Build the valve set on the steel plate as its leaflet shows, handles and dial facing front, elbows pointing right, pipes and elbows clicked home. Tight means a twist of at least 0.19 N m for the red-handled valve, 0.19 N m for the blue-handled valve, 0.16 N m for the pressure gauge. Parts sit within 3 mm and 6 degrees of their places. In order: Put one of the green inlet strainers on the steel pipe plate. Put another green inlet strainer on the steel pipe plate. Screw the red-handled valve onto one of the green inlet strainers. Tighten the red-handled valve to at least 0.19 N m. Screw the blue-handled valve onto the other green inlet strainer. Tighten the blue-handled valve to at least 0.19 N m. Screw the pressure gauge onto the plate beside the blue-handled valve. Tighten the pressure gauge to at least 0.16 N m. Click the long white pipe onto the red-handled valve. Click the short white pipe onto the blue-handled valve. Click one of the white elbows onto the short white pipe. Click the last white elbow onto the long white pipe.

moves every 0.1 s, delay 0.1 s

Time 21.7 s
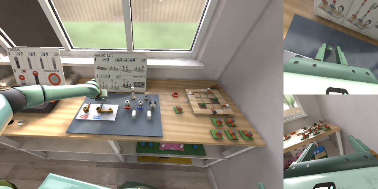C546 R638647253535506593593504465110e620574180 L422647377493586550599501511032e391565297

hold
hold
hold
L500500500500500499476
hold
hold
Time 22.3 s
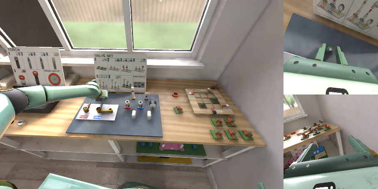C546 R637647253535506593593504465110e620574180 L422649377494586551599500511030e391566297

hold
hold
L500499500500500500497
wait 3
L500490496
L500480491
L499473480
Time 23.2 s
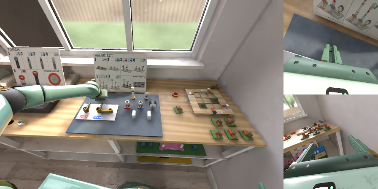C546 R637647253535506593593504465110e620574180 L422644376494586551599500511010e389564295

L500471469500499500500
L500473461
L501478457500499500500
L501486459
L500495464
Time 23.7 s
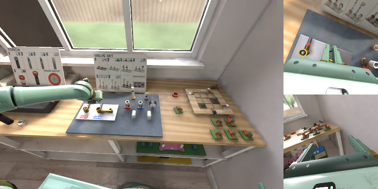C546 R638647253535506593593504465110e620574180 L423632355494585551599500513010e376557284

L500506475
L500512487499499500500
L500509495
hold
hold
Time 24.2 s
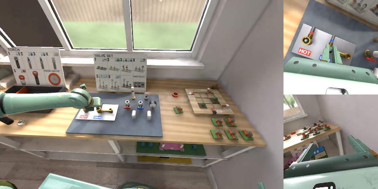C546 R637647253535506593593504465110e620574180 L423635348493586551599500514010e374558281

hold
L500501500
L500502500
L499504500
L499505500500500501500
L500505499
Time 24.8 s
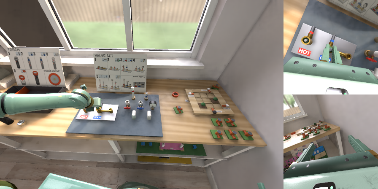C546 R638647253535506593593504465110e620574180 L423636348493586551599500514010e375559281

L500505499
L500505499
L500504500
L500504500e501498502
L500504500
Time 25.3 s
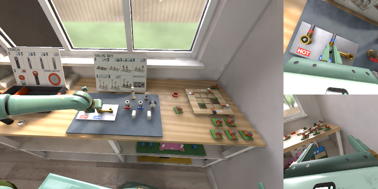C546 R638647253535506593593504465110e620574180 L423639348492586550599501514010e375560282

L500504500
L500503500500501500500
hold
hold
L500500499500500500513
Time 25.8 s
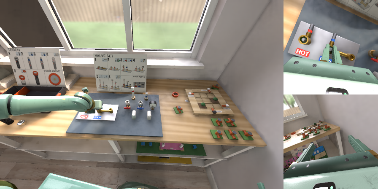C546 R638647253535506593593504465110e620575180 L423640348493586551599501513010e376560283

hold
L500501499
hold
hold
hold
L503496499498487500500
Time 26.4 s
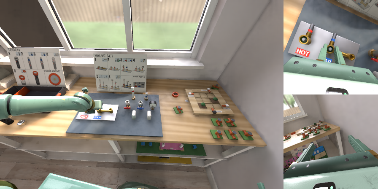C546 R638647253535506593593504465110e620575180 L423640348493586551599501513023e375559283

L507491498497473499504
L512489499496462498500
L515490499494453497504
L517490500494449496500e540498536
L519491500496448496500e539494532
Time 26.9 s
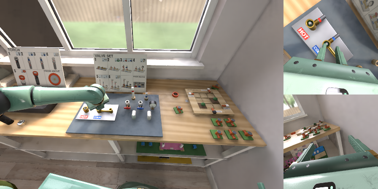C546 R638647253535506593593504464110e620575180 L428636348470590531572500570029e385561293

L520491500497447495500e537493527
L521492500497447494504
L521492501499448494500
L522493501501448494500
L523493502502449494500
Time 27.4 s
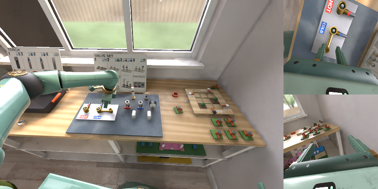C546 R637647253535506593593504464110e620574180 L441632348469595491471500596033e406557308

L523493504503449494504
L523494505504449495500
L523493505506448496500
L523493506507448497500
L522494507506449498504
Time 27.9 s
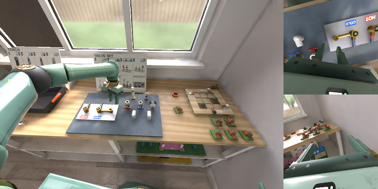C546 R637647253535506593593504465110e620575180 L454628351493598482404499528037e410554310

L522495507506449499500
L521496508507449500500e503488502
L520496508507449502500
L520497508506449503504
L519500507505450504500
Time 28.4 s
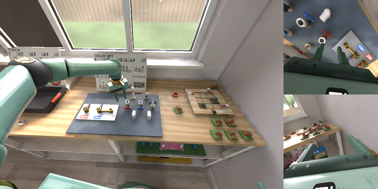C546 R638647253535506593593504465110e620575180 L465627356504600494423499436045e414548312

L517503507504453504500
L513508505503464503500
L508510503502477503500
L503507501501488502500
hold
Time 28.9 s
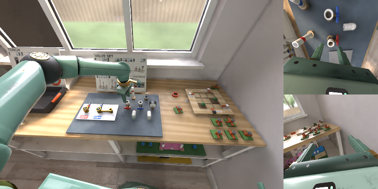C546 R637647253535506593593504465110e620575180 L471630358499600500471499404045e422547314

hold
hold
L500506500
L499514499500500499500
L499518499
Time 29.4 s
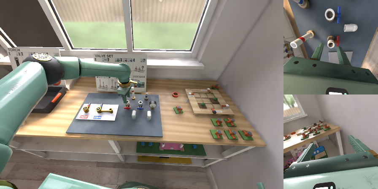C546 R637647253535506593593504465110e620575180 L471632359499600500471500404045e422548314

L499518500501500499500
L500516499
L500512499
L500506500
L500501500
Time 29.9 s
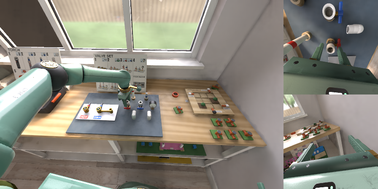C546 R638647253535506593593504465110e620575180 L471641358500600500471500404045e423553314

hold
L500500499500500500469
L500500500
hold
hold
hold
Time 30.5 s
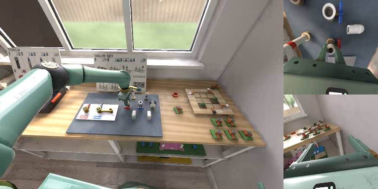C546 R638647253535506593593504465110e620575180 L471641358500600500471500404024e423554314

hold
L500491500
L498482499
L488476498
L475474496e475479495
L463477495
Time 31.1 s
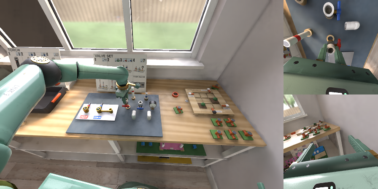C546 R637647253535506593593504465110e620575180 L465632357500600501471501404024e416547313

L454483494
L450488493
L450491493
L450492494
L449492493
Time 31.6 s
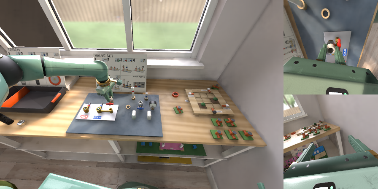C546 R638647253535506593593504465110e620575180 L440625353501600501471501404024e395543303

L449492493
L450493493
L450494493
L451496493
L456501494
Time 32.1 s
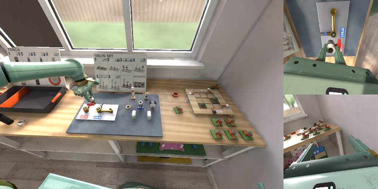C546 R638647253535506593593504465110e620575180 L415622350501600500471501404024e382543292

L463506495
L476511497
L487512498e499501499
L495508499
hold
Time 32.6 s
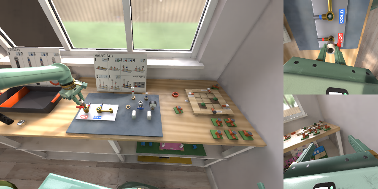C546 R638647253535506593593504465110e620575180 L401627347501600500471500404024e376545285

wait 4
L501498500
hold
hold
hold
L500500500
L500503499
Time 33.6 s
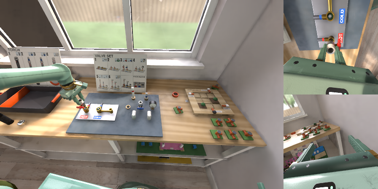C546 R638647253535506593593504465110e620575180 L401627348500600500471500404024e376545285

L500505499
L500505499
L499504499
L499504499
L500505500
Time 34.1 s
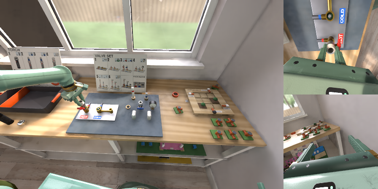C546 R638647253535506593593504465110e620575180 L401630347501600500471500404024e376546286

L500505500
L500503500
hold
hold
L500502500500521500500
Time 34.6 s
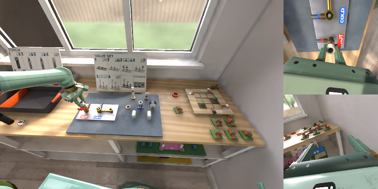C546 R638647253535506593593504465110e620575181 L401631347501600500471500404024e377546286

L500501500500543500500
L500501500501551500500
L500501500501552500500
L500501500501552500500
L500501500501552500500e500500500
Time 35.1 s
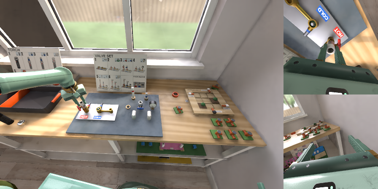C546 R638647253535506593593504465110e620575180 L401631347500600499411500455024e376548286

L500501500501551500500
L500501500501552500500
L500501500501551500500
L500501500501552500500
L500501500501552499500
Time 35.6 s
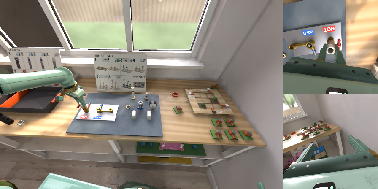C546 R638647253535506593593504465110e620575180 L401631347500600499418500557024e376550285

L500501500501551499500
L500501500501551499500
L500501500500551499500e499501498
L499501500500552499500
L499501500500552499500
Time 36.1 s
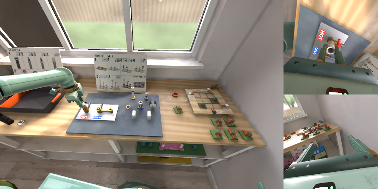C546 R637647253535506593593504465110e620575181 L401632348500600500502500600024e376552285

L499501500500551499500
L499501500500551499500
L499501500500552499500e499500499
L500501500500551499500
L500501500500551500500
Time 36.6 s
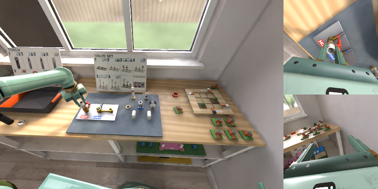C546 R637647253535506593593504465110e620574180 L401631347500600500578500562024e375553284

L500501500500551500500
L500501500500551499500
L499501500500548499500
L500501500500530500500
hold
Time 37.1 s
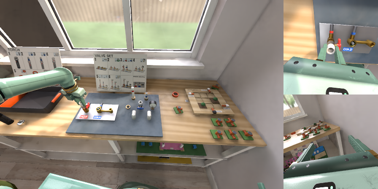C546 R637647253535506593593504465110e620574180 L401631347500600500596500474024e375555283

hold
hold
L500499500500500500500
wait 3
L500500500500500500510
hold
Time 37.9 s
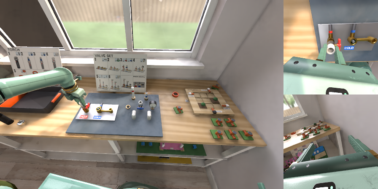C546 R638647253535506593593504465110e620574180 L401631347500600500596500472026e375555283

hold
hold
L500500500500491500500
L500500500500471499500
L500501500500455499500
L500501500500450500500
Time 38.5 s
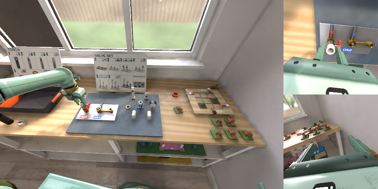C546 R637647253535506593593504465110e620574180 L401631347500600500600500492034e375555283

L501500500500449500500
L501499500500449500500
L500499499499449500500e501495502
L499500499499448500500
L500500500500448500500
